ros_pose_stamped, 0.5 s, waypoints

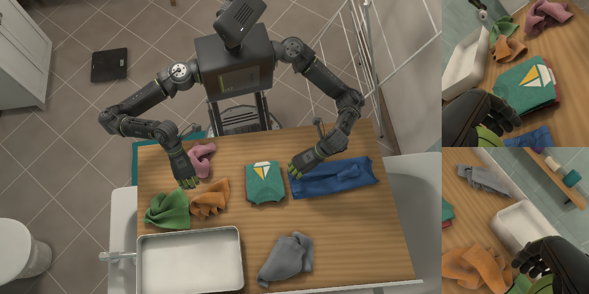R 423 -259 1025, 1 0 -100, 98 20 1, 60, tips 15 9 124, 21 84 125, 4 84 125, -13 85 122, -28 87 109. L 459 154 947, 0 0 -100, -17 99 0, 39, tips 15 -20 124, 21 -74 125, 4 -74 125, -13 -76 122, -28 -77 109. Base. Camera 853 -96 2248, -39 -3 -92, 20 97 -11
right_pose: {position: {x: 0.4228, y: -0.2591, z: 1.0252}, orientation: {x: 0.633, y: 0.774, z: 0.003, w: 0.004}}
right_gripper: {position: 0.0597}
right_thumb: {thumb_x: 0.0151, thumb_y: 0.0092, thumb_z: 0.1244}
right_index: {index_x: 0.0207, index_y: 0.0837, index_z: 0.1252}
right_middle: {middle_x: 0.0038, middle_y: 0.0841, middle_z: 0.1250}
right_ring: {ring_x: -0.0128, ring_y: 0.0851, ring_z: 0.1216}
right_little: {little_x: -0.0276, little_y: 0.0872, little_z: 0.1091}
left_pose: {position: {x: 0.4590, y: 0.1536, z: 0.9467}, orientation: {x: 0.084, y: -0.996, z: 0.002, w: 0.001}}
left_gripper: {position: 0.0393}
left_thumb: {thumb_x: 0.0150, thumb_y: -0.0196, thumb_z: 0.1240}
left_index: {index_x: 0.0209, index_y: -0.0738, index_z: 0.1253}
left_middle: {middle_x: 0.0041, middle_y: -0.0742, middle_z: 0.1250}
left_ring: {ring_x: -0.0126, ring_y: -0.0756, ring_z: 0.1220}
left_little: {little_x: -0.0276, little_y: -0.0769, little_z: 0.1093}
base: {forward: 0.0000, left: 0.0000, turn_left: 0.000}

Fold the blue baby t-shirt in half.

right_pose: {position: {x: 0.4224, y: -0.2566, z: 1.0259}, orientation: {x: 0.633, y: 0.774, z: 0.003, w: 0.005}}
right_gripper: {position: 0.0600}
right_thumb: {thumb_x: 0.0152, thumb_y: 0.0090, thumb_z: 0.1244}
right_index: {index_x: 0.0206, index_y: 0.0838, index_z: 0.1252}
right_middle: {middle_x: 0.0038, middle_y: 0.0843, middle_z: 0.1250}
right_ring: {ring_x: -0.0128, ring_y: 0.0852, ring_z: 0.1216}
right_little: {little_x: -0.0275, little_y: 0.0872, little_z: 0.1091}
left_pose: {position: {x: 0.4587, y: 0.1559, z: 0.9465}, orientation: {x: 0.084, y: -0.996, z: 0.002, w: 0.000}}
left_gripper: {position: 0.0397}
left_thumb: {thumb_x: 0.0151, thumb_y: -0.0195, thumb_z: 0.1240}
left_index: {index_x: 0.0214, index_y: -0.0746, index_z: 0.1260}
left_middle: {middle_x: 0.0040, middle_y: -0.0740, middle_z: 0.1255}
left_ring: {ring_x: -0.0126, ring_y: -0.0754, ring_z: 0.1220}
left_little: {little_x: -0.0275, little_y: -0.0765, little_z: 0.1094}
base: {forward: 0.0060, left: 0.0634, turn_left: -0.160}
